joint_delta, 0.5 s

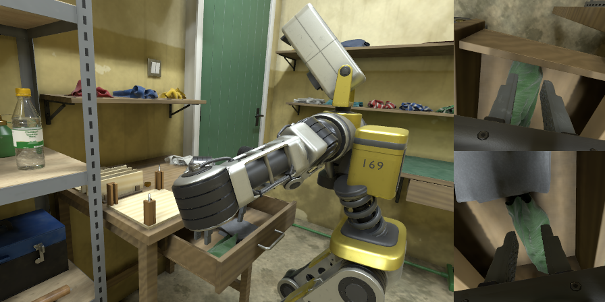R joints 39 -3 -65 103 -139 103 171, 299 120 781, 0 26 -97, -100 -1 0, 28. L joints 36 77 -55 131 -108 82 142, 298 287 778, -1 -5 -100, 100 0 -1, 28. Torso joints 332. Base. Camera -130 791 1182, 57 -79 -22, -80 -59 6

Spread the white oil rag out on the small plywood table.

R534462560530533595517500 L570497555529591592521500 B500500500
